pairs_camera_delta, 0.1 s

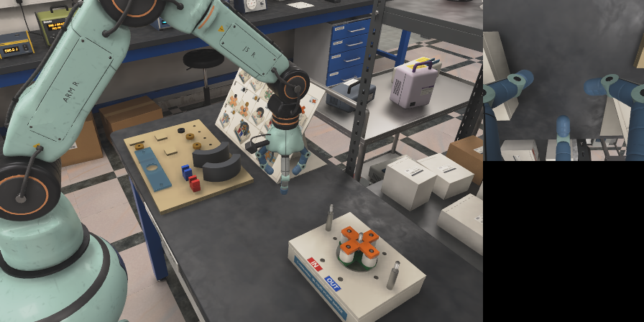R 103 38 911, 3 82 57, 4 -57 82, 64, tips 0 -48 147, 30 17 137, -32 18 139. Base. Camera 691, -3 -82 -58

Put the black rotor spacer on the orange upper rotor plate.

position x=-30 y=-19 z=+36 rotation rx=+0.1 ry=+0.1 rz=+0.2 grip=-18 thumb thumb_x=+0 thumb_y=+12 thumb_z=-9 index index_x=-6 index_y=-3 index_z=-5 middle middle_x=+7 middle_y=-4 middle_z=-7 | base forward=+0 left=+0 turn_left=+0.0
